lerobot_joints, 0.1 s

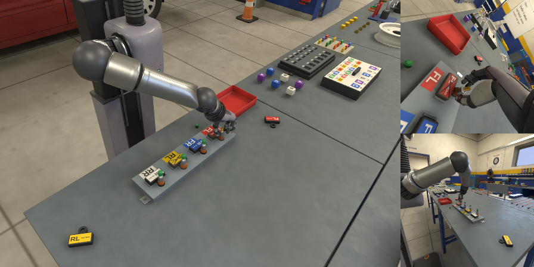R joints 123 32 48 108 138 29 141, 450 22 903, 0 0 -100, 18 98 0, 24, tips 13 21 104, 20 58 105, 5 58 105, -8 33 55. Torso joints 714. Base. Camera 852 -548 1524, -49 55 -68, 72 69 4
{"j1.pos": 123.5, "j2.pos": 31.6, "j3.pos": 47.6, "j4.pos": 107.6, "j5.pos": 138.5, "j6.pos": 28.9, "j7.pos": 140.8, "grip.pos": 30, "thumb_x.pos": 12.6, "thumb_y.pos": 21.1, "thumb_z.pos": 104.5, "index_x.pos": 20.2, "index_y.pos": 58.1, "index_z.pos": 105.4, "middle_x.pos": 5.2, "middle_y.pos": 58.0, "middle_z.pos": 104.8, "ring_x.pos": -8.1, "ring_y.pos": 33.4, "ring_z.pos": 55.1, "t1.pos": 714.5, "forward.pos": 0.0, "left.pos": 0.0, "turn_left.pos": 0.0}

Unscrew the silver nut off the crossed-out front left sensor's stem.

{"j1.pos": 123.4, "j2.pos": 31.6, "j3.pos": 47.7, "j4.pos": 107.4, "j5.pos": 138.6, "j6.pos": 29.0, "j7.pos": 140.7, "grip.pos": 28, "thumb_x.pos": 12.6, "thumb_y.pos": 23.1, "thumb_z.pos": 104.5, "index_x.pos": 20.2, "index_y.pos": 55.6, "index_z.pos": 105.4, "middle_x.pos": 5.2, "middle_y.pos": 56.5, "middle_z.pos": 105.3, "ring_x.pos": -8.1, "ring_y.pos": 33.7, "ring_z.pos": 54.3, "t1.pos": 714.5, "forward.pos": -0.1, "left.pos": -0.1, "turn_left.pos": 0.0}
